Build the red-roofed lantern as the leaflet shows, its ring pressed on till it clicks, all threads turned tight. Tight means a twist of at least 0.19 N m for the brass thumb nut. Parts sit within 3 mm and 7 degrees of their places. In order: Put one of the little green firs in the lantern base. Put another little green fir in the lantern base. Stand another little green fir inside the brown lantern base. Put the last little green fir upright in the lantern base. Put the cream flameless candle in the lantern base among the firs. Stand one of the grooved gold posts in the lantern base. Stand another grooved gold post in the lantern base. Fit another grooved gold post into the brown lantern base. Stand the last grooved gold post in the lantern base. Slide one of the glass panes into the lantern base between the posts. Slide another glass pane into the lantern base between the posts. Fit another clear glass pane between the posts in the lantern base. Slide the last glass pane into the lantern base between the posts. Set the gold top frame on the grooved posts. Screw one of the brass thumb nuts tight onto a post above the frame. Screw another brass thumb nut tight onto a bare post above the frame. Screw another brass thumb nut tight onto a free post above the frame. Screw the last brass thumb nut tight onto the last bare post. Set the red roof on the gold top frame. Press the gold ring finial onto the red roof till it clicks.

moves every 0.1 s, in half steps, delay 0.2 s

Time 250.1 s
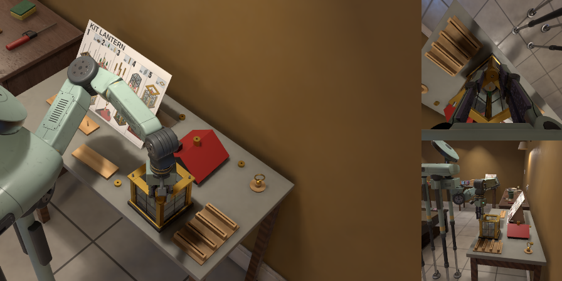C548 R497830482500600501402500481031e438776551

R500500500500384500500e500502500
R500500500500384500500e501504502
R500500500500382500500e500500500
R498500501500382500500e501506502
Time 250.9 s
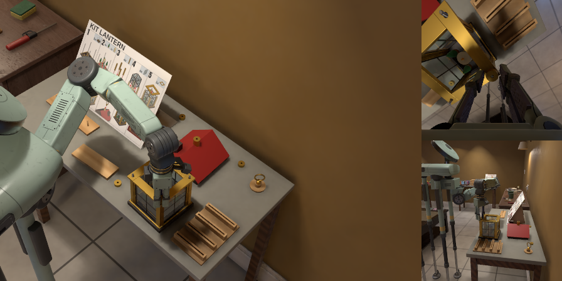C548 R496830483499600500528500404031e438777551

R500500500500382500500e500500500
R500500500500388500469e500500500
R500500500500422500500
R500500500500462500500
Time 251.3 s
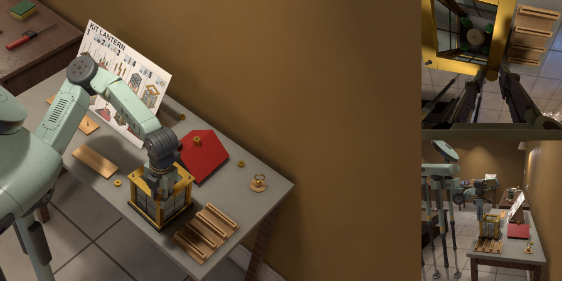C548 R496830482500600500589500455031e438776551

R500500500500486500500
hold
hold
hold
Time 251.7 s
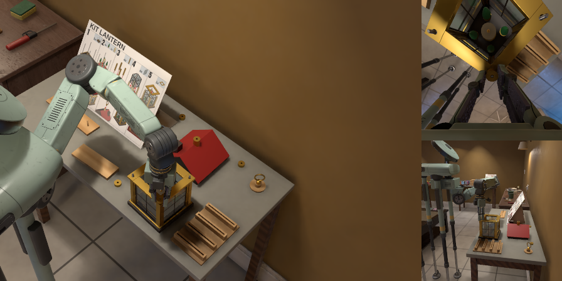C548 R496830482500600499600500491023e437774550

hold
R500500500500544500500e511526506
R500500500500590500500
R501500502500614500500
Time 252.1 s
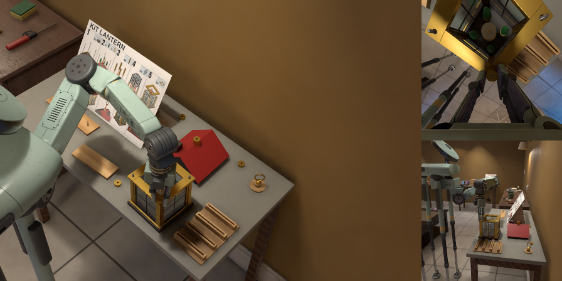C548 R496830482500600499600500491022e437774550

R503500501500614500500
R503500501500612500500e511522502
R502500499500612500500
R502500499500610500500e502500499
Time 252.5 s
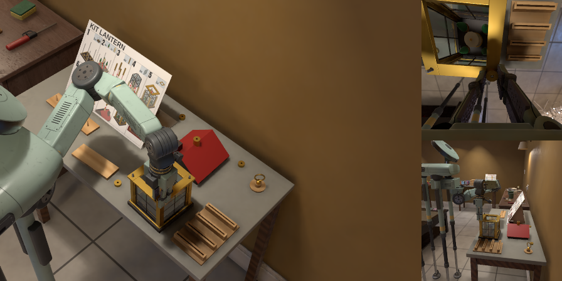C548 R496830482500600500570500429022e441784552

R502500499500610500500e502500499
R502500499500614500500e497492499
R502500499500616500500e504506500
R502500499500614500500e498496501
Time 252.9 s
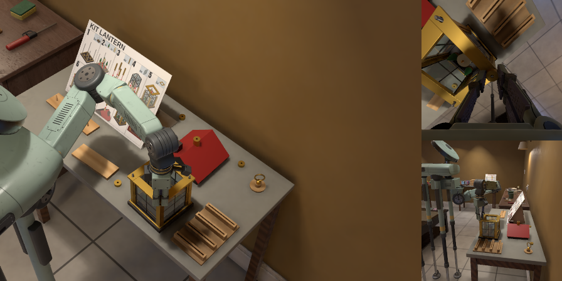C548 R496830483499600500500500400022e442785552

R502500499500612500500e503504501
R502500499500612500500e497494499
R502500499500612500500e502502499
R501500497500614500500e499494498
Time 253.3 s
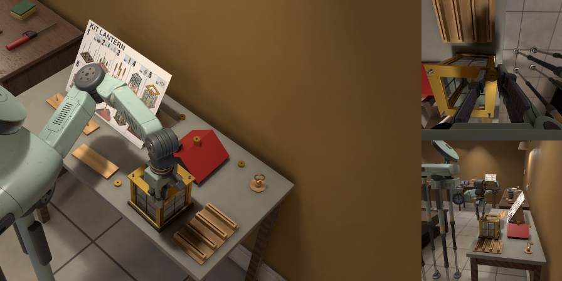C548 R497830483500600500427500432022e442785552

R501500497500614500500e504506500
R501500497500612500500e498496501
R501500497500612500500e503506501
R499500498500612500500e496494500
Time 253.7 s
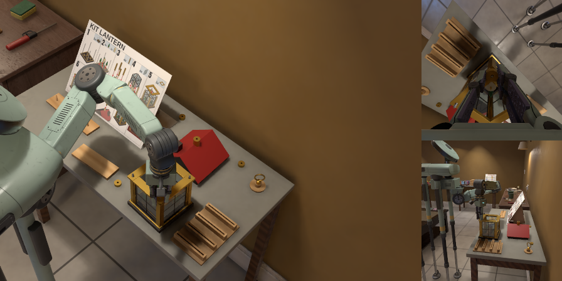C548 R497830482500600501400500505022e442786552

R499500498500612500500e501506502
R499500498500614500500e496492500
R499500498500608500500
R500500500500586500500e500502500
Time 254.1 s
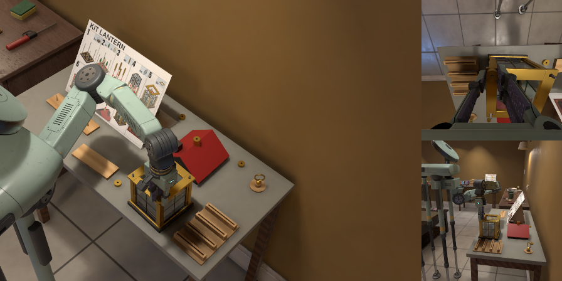C548 R497830482501600500434500575022e442786552

R500500500500560500500e493486498
R500500500500546500500
R500500500500542500500
R500500500500532500500e504508500
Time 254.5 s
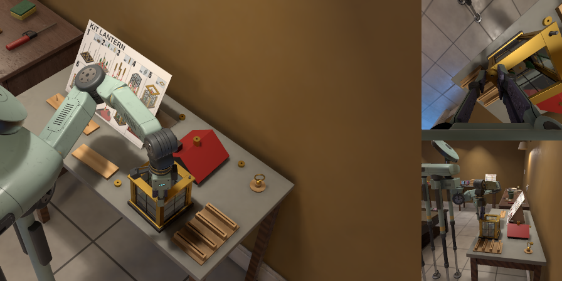C548 R497830482501600500489500599022e442785552

R502500499500522500500
R502500499500518500500
R502500499500516500500
R502500499500516500500
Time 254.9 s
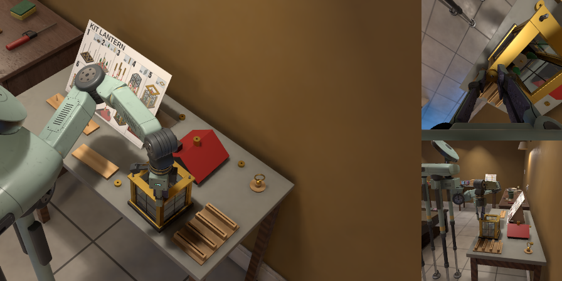C548 R496830482500600500511500599022e442786552

R502500499500516500500
R502500499499516498500
R502500499499516498500
R502500499499516498500
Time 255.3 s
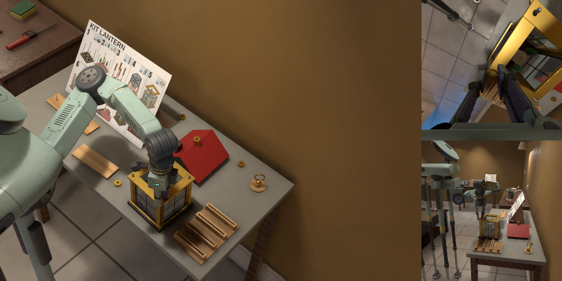C548 R496830482500600500522500598022e443787552

R500500500500498500500
hold
hold
hold
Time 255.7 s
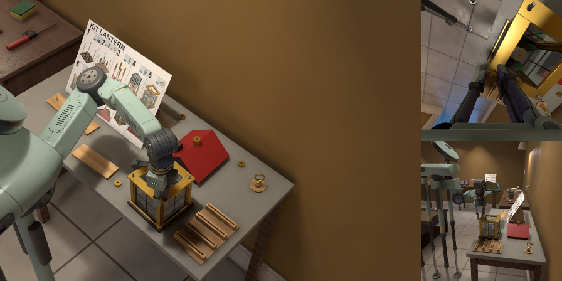C548 R496830482500600500529500596022e443788553

hold
R500500500500502500500e497492499
R500500500500508500500e493484498
R500500500500514500500e492480497
R500500500500516500500e492480497
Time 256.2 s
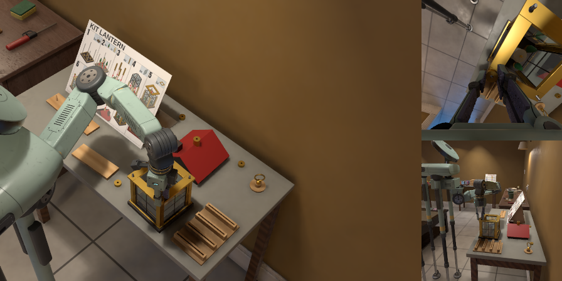C548 R496830482500600500527500596022e443788553

R500500500500512500500
hold
hold
R502500499500504500512
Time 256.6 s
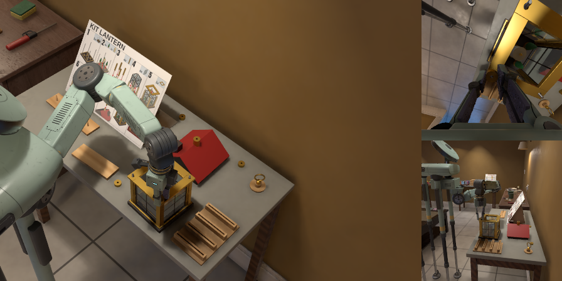C548 R496830482500600500534500594022e441784552

hold
hold
hold
hold
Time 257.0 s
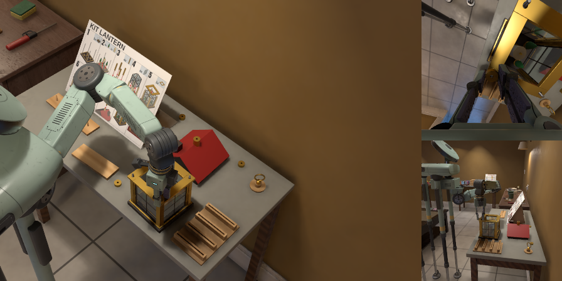C548 R496830482500600500535500594030e441784552

hold
R498482501500498500500
R496464501500494500512
R492452507500480500500
R486454514500466500500
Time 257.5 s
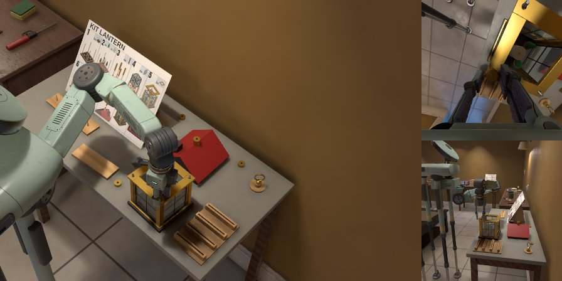C548 R496828482500600500535500594034e441784552

R483462522500450500500
R479474523500442500500
R476484526500434500500
R474488527500430500500
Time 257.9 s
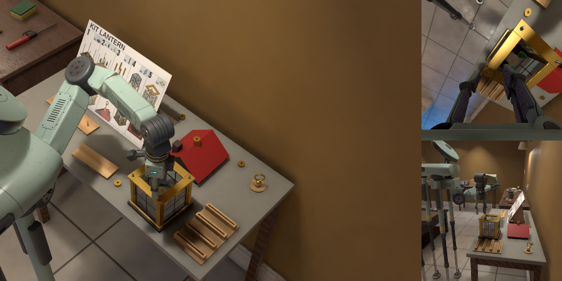C548 R493819486500600500509500600046e436778552

R475492529500428500500
R474494527500428500500e455492507
R473498530501428502500e456498508
R473498530499428503500
